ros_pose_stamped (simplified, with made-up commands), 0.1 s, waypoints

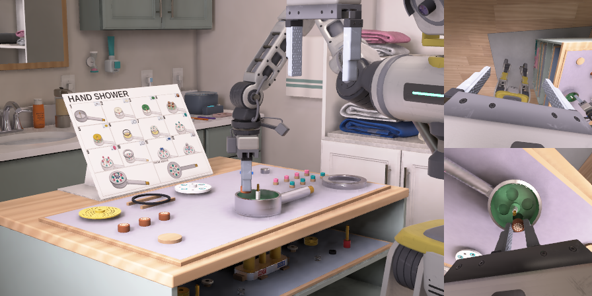R 169 -476 75, 0 0 -100, 50 87 0, 24. L 401 44 378, 0 0 -100, 0 -100 0, 110. Base. Camera 1066 803 442, -54 -83 -18, -84 54 0
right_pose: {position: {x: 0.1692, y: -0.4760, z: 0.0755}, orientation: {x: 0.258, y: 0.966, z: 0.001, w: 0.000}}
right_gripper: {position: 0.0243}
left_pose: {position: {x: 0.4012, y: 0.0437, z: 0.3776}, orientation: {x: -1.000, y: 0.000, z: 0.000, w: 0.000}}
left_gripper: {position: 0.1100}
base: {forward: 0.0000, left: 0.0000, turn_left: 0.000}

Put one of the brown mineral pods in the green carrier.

right_pose: {position: {x: 0.1700, y: -0.4765, z: 0.0759}, orientation: {x: 0.257, y: 0.966, z: 0.000, w: 0.000}}
right_gripper: {position: 0.0176}
left_pose: {position: {x: 0.4012, y: 0.0438, z: 0.3775}, orientation: {x: -1.000, y: 0.000, z: 0.000, w: 0.000}}
base: {forward: 0.0000, left: 0.0000, turn_left: 0.001}
